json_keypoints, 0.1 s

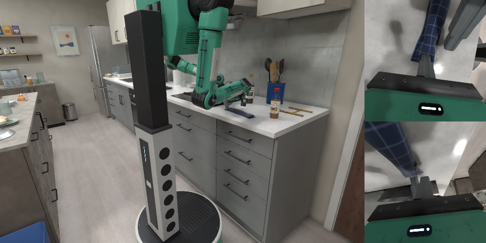R 463 -22 47, 14 67 -73, -98 20 0, 0. L 508 15 17, -6 -41 -91, -99 17 -1, 0. Base. Camera -603 -831 414, 60 73 -34, 76 -65 -5
{"right": {"points": [445.7, -102.3, 134.4, 472.5, -24.3, 46.7, 452.9, -20.2, 46.6]}, "left": {"points": [515.5, 64.5, 126.4, 498.0, 16.6, 17.4, 517.7, 13.3, 17.5]}, "base": [0.0, 0.0, 0.000]}

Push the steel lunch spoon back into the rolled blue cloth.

{"right": {"points": [446.0, -70.6, 119.6, 477.0, 5.9, 31.9, 457.3, 10.9, 31.7]}, "left": {"points": [515.6, 65.0, 122.8, 497.9, 17.3, 13.7, 517.6, 14.1, 13.7]}, "base": [0.1, 0.0, 0.000]}
